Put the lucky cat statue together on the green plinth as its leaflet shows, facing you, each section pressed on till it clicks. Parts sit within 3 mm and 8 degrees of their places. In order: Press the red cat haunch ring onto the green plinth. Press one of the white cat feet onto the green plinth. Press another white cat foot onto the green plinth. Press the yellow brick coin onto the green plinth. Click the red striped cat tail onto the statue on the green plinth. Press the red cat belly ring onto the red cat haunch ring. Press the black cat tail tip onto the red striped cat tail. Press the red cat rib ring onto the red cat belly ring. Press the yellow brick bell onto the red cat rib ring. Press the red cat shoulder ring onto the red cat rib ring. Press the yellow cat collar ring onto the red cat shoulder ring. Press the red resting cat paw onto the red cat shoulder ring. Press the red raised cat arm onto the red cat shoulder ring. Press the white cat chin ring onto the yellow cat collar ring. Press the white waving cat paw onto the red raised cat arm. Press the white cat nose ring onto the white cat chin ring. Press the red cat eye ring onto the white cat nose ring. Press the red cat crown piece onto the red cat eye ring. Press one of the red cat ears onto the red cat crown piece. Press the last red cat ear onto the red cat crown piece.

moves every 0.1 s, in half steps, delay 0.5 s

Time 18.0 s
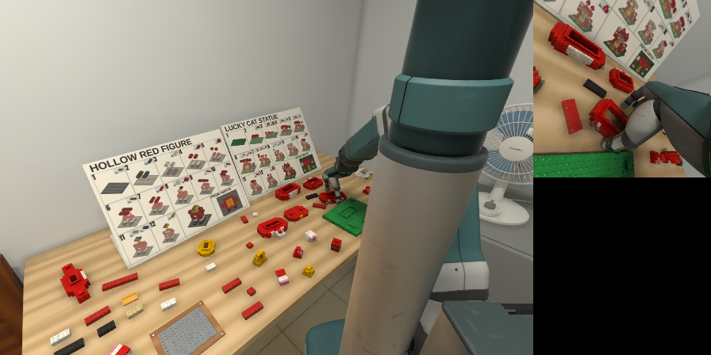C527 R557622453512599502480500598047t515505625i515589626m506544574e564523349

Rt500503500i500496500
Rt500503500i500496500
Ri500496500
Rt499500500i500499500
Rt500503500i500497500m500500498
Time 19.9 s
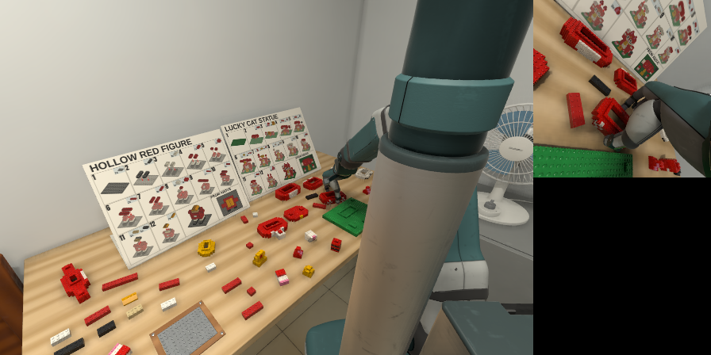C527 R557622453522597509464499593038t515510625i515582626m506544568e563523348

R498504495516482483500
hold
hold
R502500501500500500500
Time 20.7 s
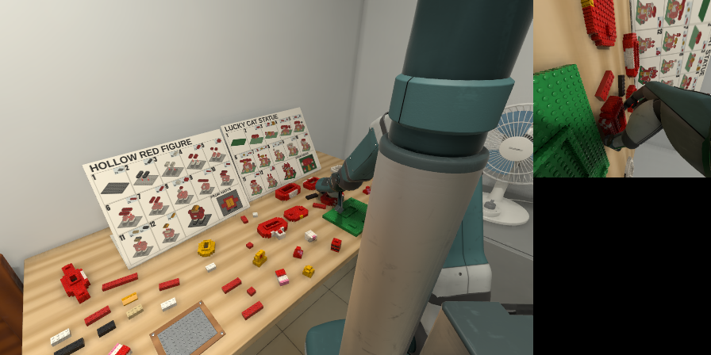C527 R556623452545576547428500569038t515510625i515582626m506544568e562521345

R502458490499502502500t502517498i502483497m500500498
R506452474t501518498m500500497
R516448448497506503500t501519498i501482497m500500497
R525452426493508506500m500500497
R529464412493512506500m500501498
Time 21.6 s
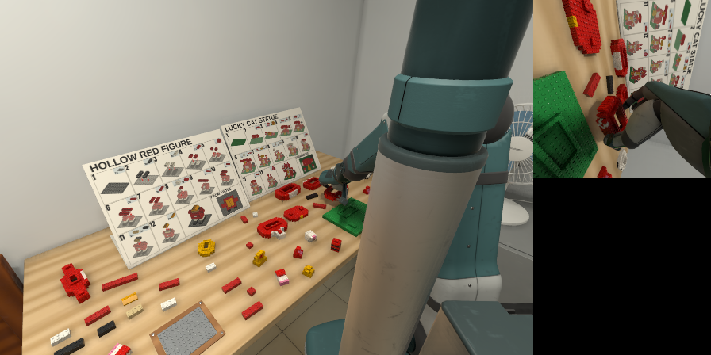C527 R559610443545578544430500572036t516511625i515580625m506544565e564516329

hold
hold
hold
hold
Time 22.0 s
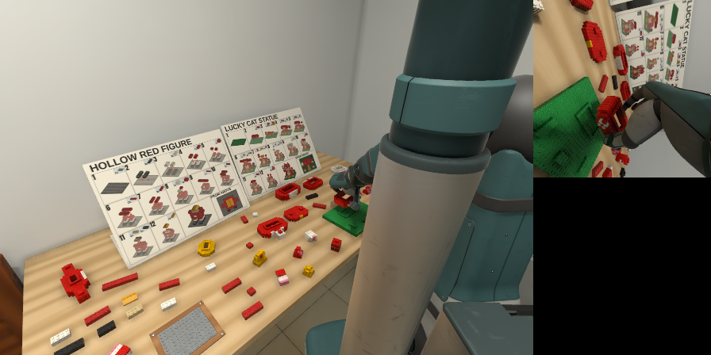C527 R563610428544581539435499576037t516511625i514580625m506545564e565515316

hold
hold
hold
Re501490509
Re499484513
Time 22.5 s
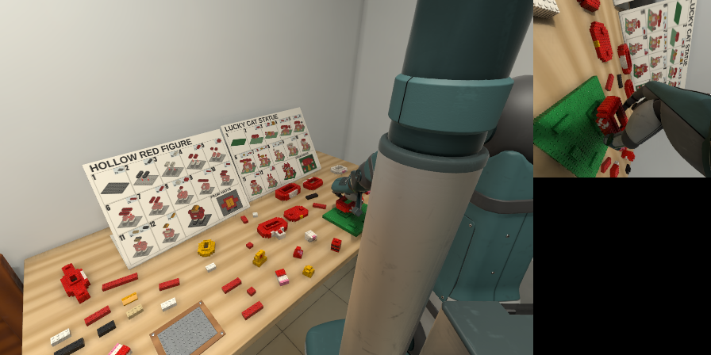C527 R564611427544581538435500576037t516511625i514580625m506545564e565515316

Re499478517
Rt499519498m500500499e499472523
Re499472523
Re499472523
Re499472523
Re499472523
Re499472523
Re499472523
Re499472523
Re499472523
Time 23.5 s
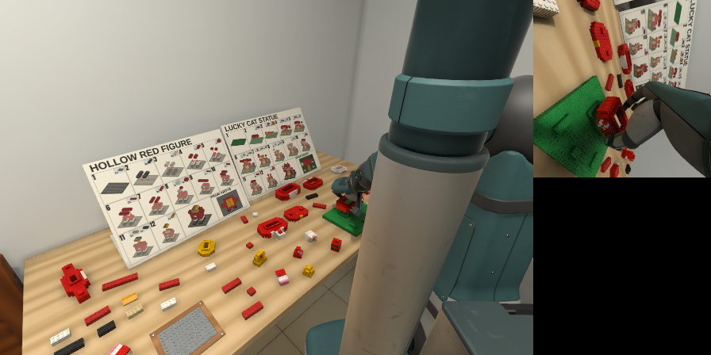C527 R564611427544581538435500576037t514511625i515580625m506545563e565515316

Rt502519498i502482498e499472523
Re499472523
Re499472523
Re499472523
Re499472523
Re499472523
Re499472523
Re499472523
Re499472523
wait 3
R500502500
Re500488511
Re499478517
Re499470523
Re499470523
Re499470523
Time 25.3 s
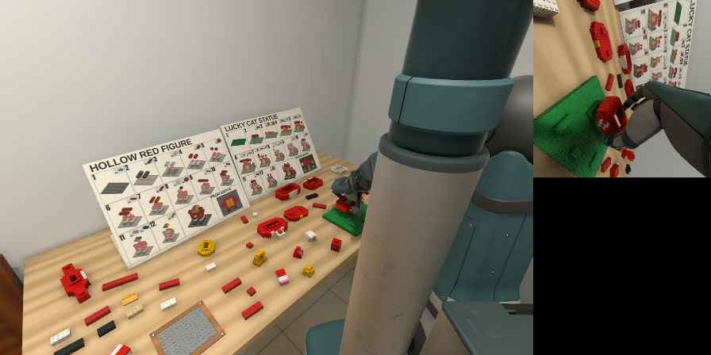C527 R564611427544581538435500576037t515511625i515580625m506545563e565515316

Re499470523
Re499470523
Re499470523
Re499470523
Re499470523
Re499470523
Re499470523
Re499470523
Re499470523
Re499470523
Re499470523
Re499470523
Re499470523
Re499470523
hold
hold
R500506500
R500514500
R500522500499502502500
R500524500
R500516500
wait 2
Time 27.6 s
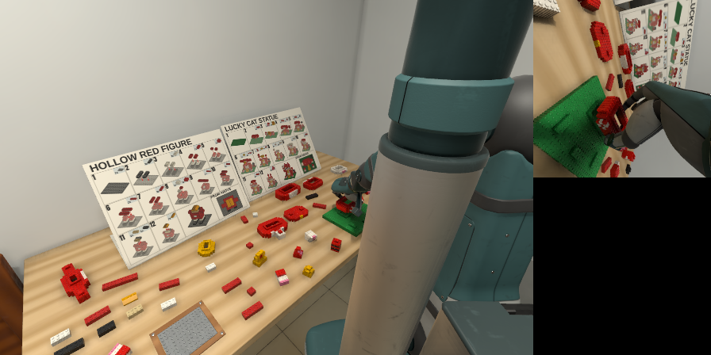C527 R564612427544581538435500576037t515511625i515580625m506545563e565515317

R502504501496502500500
R502508501492504503500
R501508503
R499508502
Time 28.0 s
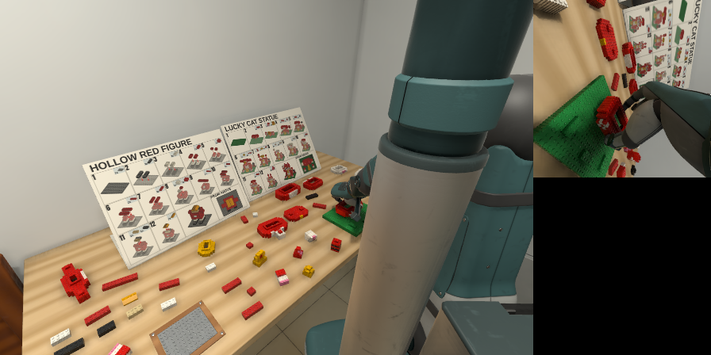C527 R564616427544582537436500577037t515511625i515580625m506545563e565515320

R500508500
R500508500
R500506500
R500506500
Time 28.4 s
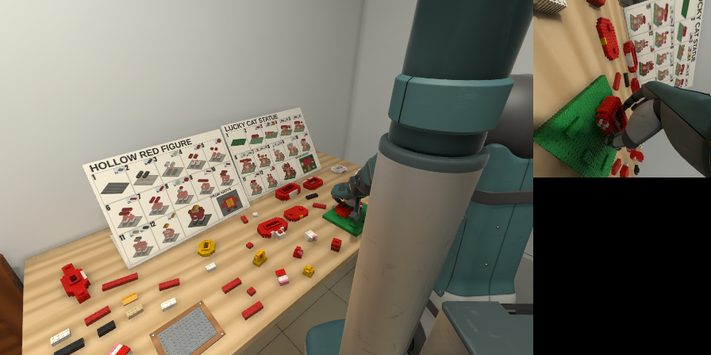C527 R564617427543584533437501578037t515511625i515580625m506545563e565515321

R500506500
R503506499
Rt503518498
hold
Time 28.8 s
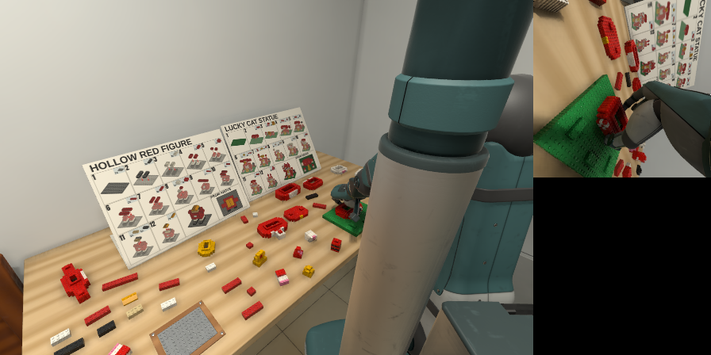C527 R564619427543584534437501578037t515511625i515580625m506545563e565515322

hold
R503506499t503527495i503473495m500500501
R503512499t504534492i504466492
R503518499t504535491i504466491
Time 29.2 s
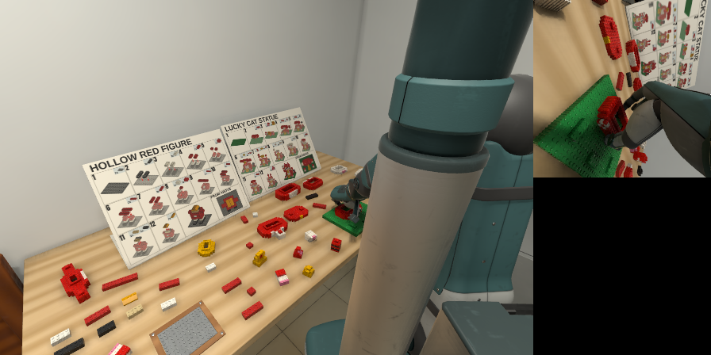C527 R564619427543584534437501578036t515512625i515581625m506545563e565515323

R503524499t505536491i505464490m500500499
R502524501
Rt505535492
R502520501496500500500
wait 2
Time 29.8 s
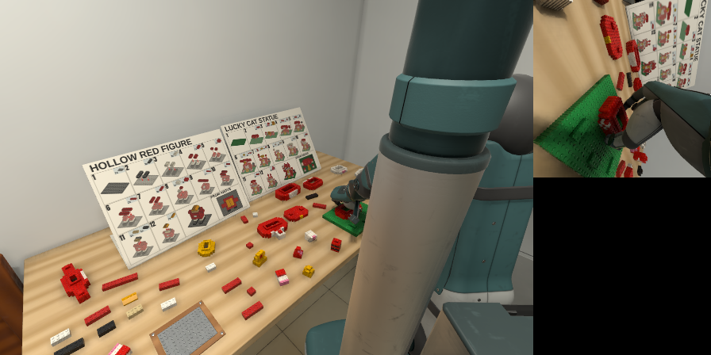C527 R564620427543583535437500578035t513512624i514580625m506545563e565515324

R503510499
R503500499t503527495i503473494
R500496500t501509499i501490499
R500496500t499499500i500501500
Rt499497500i500503500
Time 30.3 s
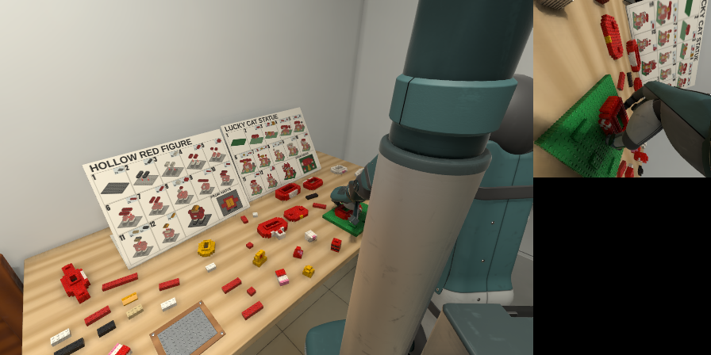C527 R564620427543583534437500578035t513512624i514580625m506545562e565515324

Rt499495500i500504500
R503498499t500491500i500510500m500499505
Rt501493500i500507500m500499506
Rt501497500i500504500m500500506
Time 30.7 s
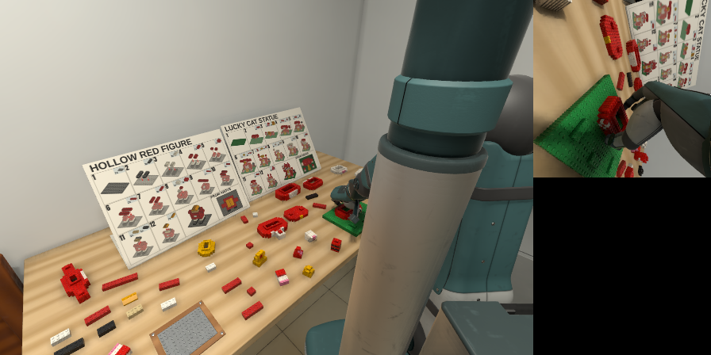C527 R564620427543584533437501578037t514511624i515582625m506545562e565515323

Rt501500500m500500506
Ri501499500m500500506
R500492500e500492500
R500480500e500478500
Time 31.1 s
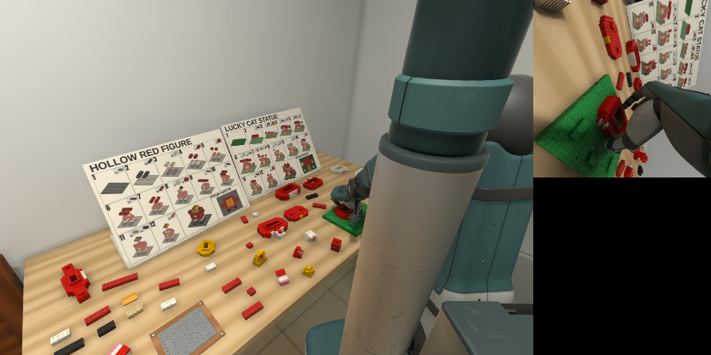C527 R564619427543584533437502578049t514503624i515590625m506544566e565515323

R500464500t500501500m500500501e500464500
R500452500e500456496
R500444500e501454492
R500450500e500456496
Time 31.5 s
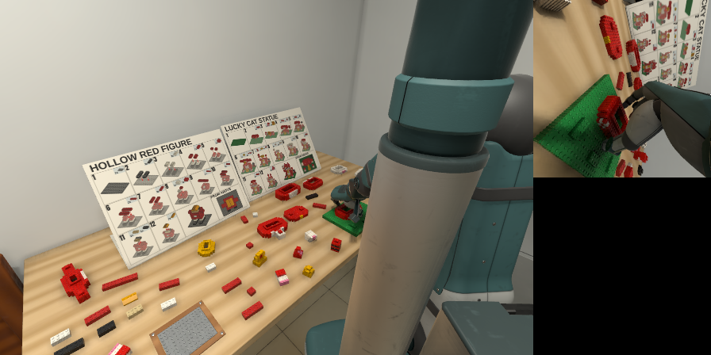C527 R564619427543584533437502578049t515503624i515590625m506543573e565515323

R500456500e500456500
R502456501e500456500
R502456501e500456500
R500456500e500456500
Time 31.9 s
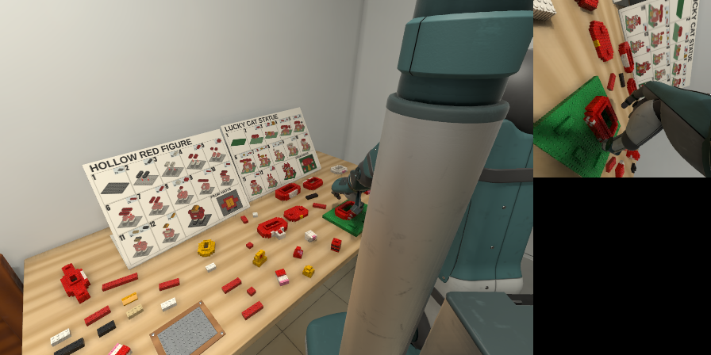C527 R564610427543584533437502578048t515504624i515590625m506543574e565507322

R500458500e499456502
R500456500e499456502
R500460500e500456504
R500470500e500456511
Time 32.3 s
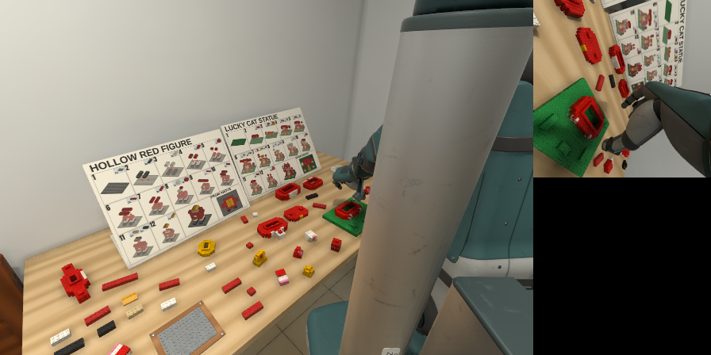C527 R564600427543584533437502578048t515504624i515590625m506543574e565498321

R500484500e501472509
hold
hold
hold
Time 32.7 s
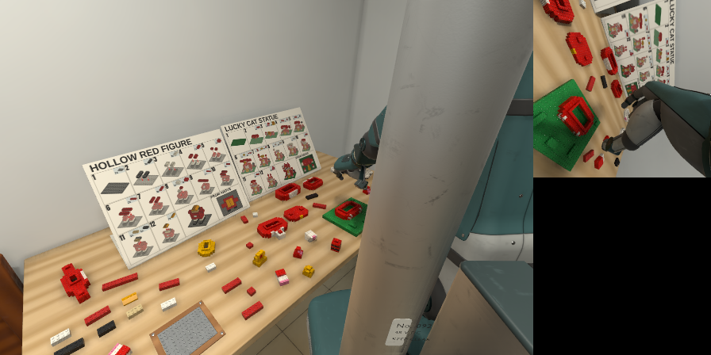C527 R564592427543584533437502578048t515504624i515590625m506543574e565489322

hold
R486482496500504506500t501503500i500497500
R467466490496508516500t501510500i500494500
R437466480492514529500t500505500
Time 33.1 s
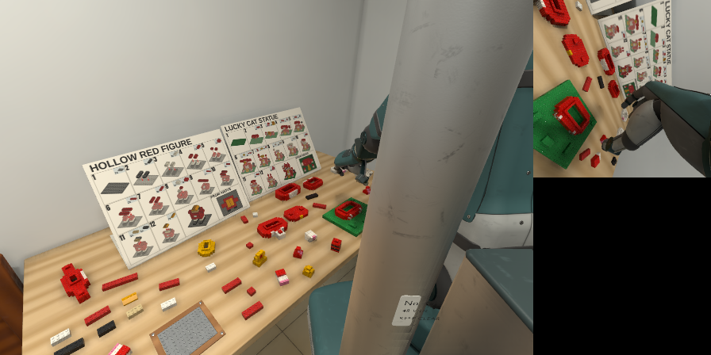C527 R564590427543584533437502578048t515504624i515590625m506543574e565485323

R411484473490520539500t500505500i500494500
R393500470485524546500t500504500i500495500
R385512469482526549500t500508500i500492500m500500499
R381520467480528548500t500503500i500498500m500500501
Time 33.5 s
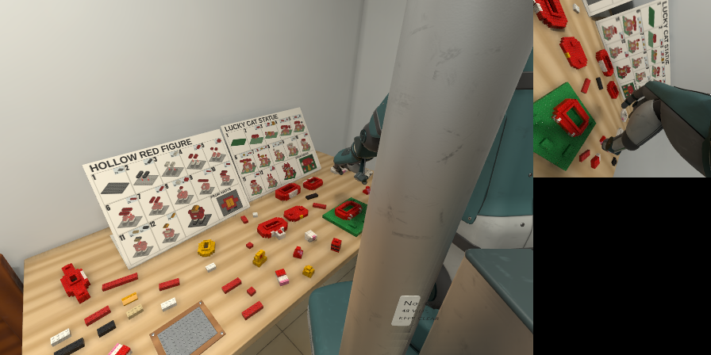C527 R561586426540586531439499579044t515507624i516587625m506543574e565485320

R380524466478528547500t500509499i500490499m500500499
R378528466477528544500t500498500i500502500m500500501
R378532466475528544500
R380538465474530541500
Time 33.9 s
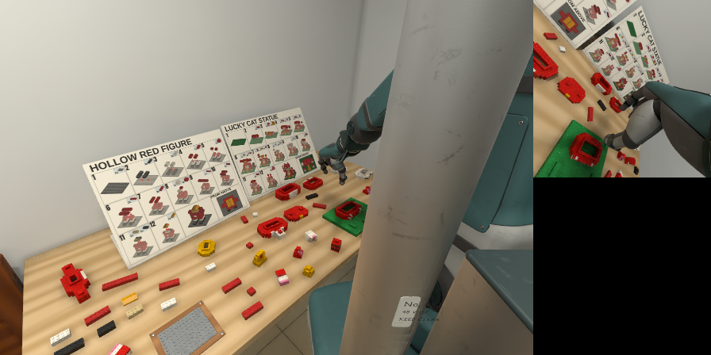C527 R541586420516597518454492588033t515514624i516580625m506543574e564485317

R382542465473530538500
R390550467473528532500
R402554469475524528500
R426558475482518521500
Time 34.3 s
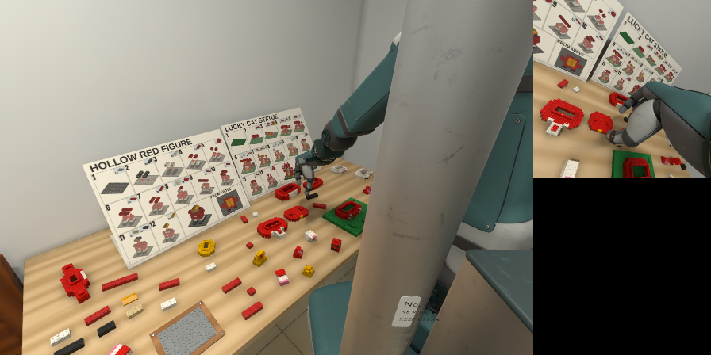C527 R517591413488599501475496597030t515516624i515578625m506543574e561485322

R451554483490512513500
R476536490495506507500
R491514496
hold
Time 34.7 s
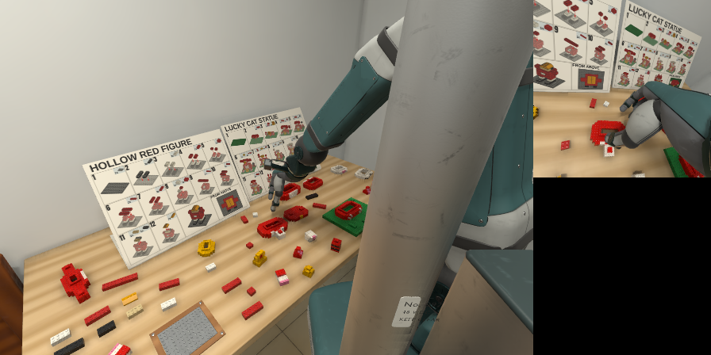C527 R495601406465593488494510599033t515514624i515580625m506543575e553488332

hold
hold
hold
hold
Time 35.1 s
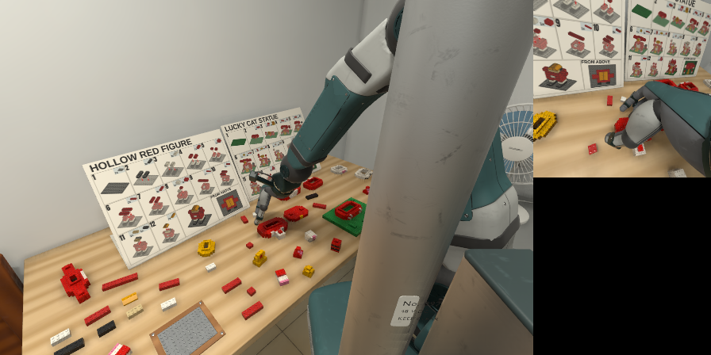C527 R489608404458590485498515599033t515514624i515580625m506543575e547490337

hold
Re494492508
Re491488511
Re489484517
Re484480522
Re484480522
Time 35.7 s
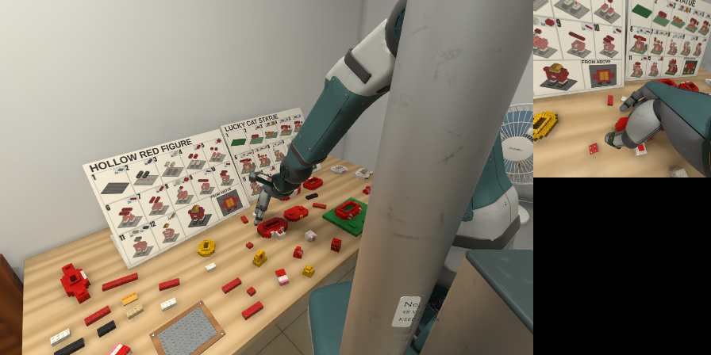C527 R489608404458590485498515599033t515514624i515580625m506543575e547490337

Re484480522
Re484480522
Re484480522
Re484480522
Re484480522
Re484480522
Re484480522
Re484480522
Re484480522
Re484480522
Re484480522
Re484480522
Re484480522
Re484480522
Re484480522
Re484480522
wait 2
R500498500
R500494500e500494500
R500486500e500486500
R500478500e499478502
R500472500e499472502
R500466500e499466502
R500460500e500460500
R500454500e502456496
R500446500e505454493
